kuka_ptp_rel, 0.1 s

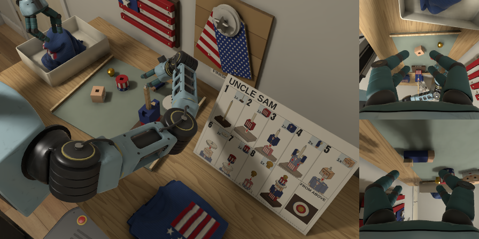R joints 63 20 -71 54 -78 54 31, 622 -15 71, 17 69 -71, -97 24 0, 76, tips 19 -46 131, 19 46 131, -19 46 131, -19 -46 131. L joints 93 72 -84 98 -67 90 24, 461 300 239, -3 -38 -93, 100 -7 0, 38, tips 19 27 131, 19 -27 131, -19 -28 131, -19 28 131. Torso joints 701. Base. Camera -70 -560 935, 51 32 -80, 53 -85 -1

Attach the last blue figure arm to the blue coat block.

R: PTP_REL {A1 -0.40, A2 -0.55, A3 0.10, A4 -1.12, A5 0.20, A6 -0.20, A7 -1.00}
R: GRIP(76.4)
L: GRIP(38.9)
